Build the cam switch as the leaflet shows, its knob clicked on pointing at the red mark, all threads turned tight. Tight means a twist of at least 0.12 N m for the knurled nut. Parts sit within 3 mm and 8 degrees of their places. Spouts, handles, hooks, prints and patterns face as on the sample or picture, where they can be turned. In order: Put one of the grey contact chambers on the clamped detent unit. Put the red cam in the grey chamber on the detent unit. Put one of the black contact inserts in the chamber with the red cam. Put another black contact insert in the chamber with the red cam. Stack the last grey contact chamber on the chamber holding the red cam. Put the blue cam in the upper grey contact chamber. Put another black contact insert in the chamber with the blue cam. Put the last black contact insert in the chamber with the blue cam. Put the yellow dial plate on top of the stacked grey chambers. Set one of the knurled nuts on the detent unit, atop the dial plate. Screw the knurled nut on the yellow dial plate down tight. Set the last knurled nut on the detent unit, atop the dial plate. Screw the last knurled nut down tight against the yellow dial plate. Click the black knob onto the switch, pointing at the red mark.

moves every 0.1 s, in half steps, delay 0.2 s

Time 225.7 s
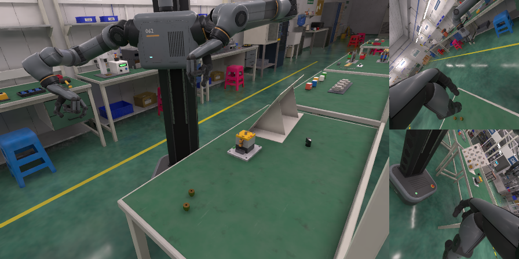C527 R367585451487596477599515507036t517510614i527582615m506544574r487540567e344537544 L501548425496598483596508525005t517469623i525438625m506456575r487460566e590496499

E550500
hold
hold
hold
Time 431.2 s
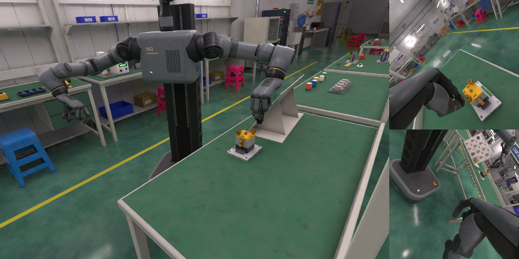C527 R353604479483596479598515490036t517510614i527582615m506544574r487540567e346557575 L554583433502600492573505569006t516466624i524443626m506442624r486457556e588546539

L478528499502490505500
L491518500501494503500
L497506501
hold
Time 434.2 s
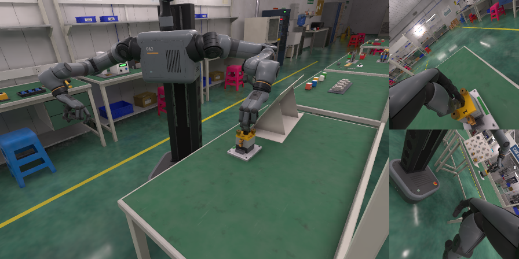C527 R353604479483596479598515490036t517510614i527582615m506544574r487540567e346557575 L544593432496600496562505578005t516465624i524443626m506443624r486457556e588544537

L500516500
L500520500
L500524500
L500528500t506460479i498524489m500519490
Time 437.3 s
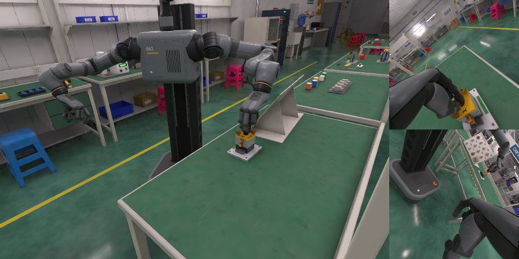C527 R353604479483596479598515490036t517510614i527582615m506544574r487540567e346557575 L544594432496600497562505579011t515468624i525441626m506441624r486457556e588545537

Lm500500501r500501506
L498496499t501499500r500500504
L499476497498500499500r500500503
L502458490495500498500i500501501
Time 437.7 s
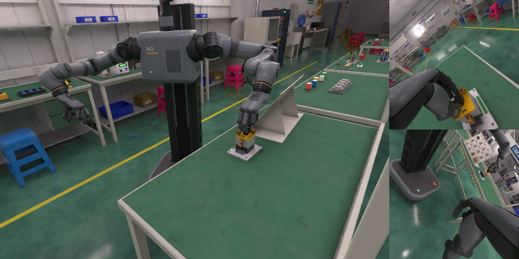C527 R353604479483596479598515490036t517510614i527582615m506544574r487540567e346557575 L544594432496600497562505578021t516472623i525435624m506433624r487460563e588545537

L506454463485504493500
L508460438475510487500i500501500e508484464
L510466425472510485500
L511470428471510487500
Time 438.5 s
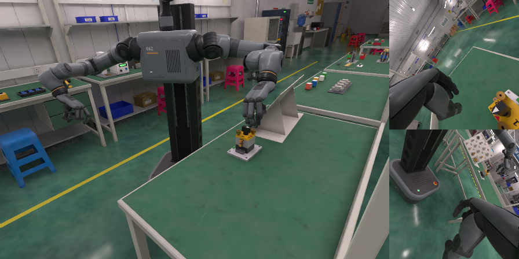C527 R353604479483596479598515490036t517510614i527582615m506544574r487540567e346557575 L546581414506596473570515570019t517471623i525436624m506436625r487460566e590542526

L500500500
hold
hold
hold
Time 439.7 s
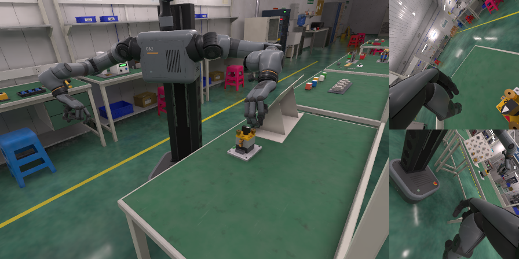C527 R353604479483596479598515490036t517510614i527582615m506544574r487540567e346557575 L547579411509594468571517568019t517471623i525436624m506436625r487460566e590542526

done
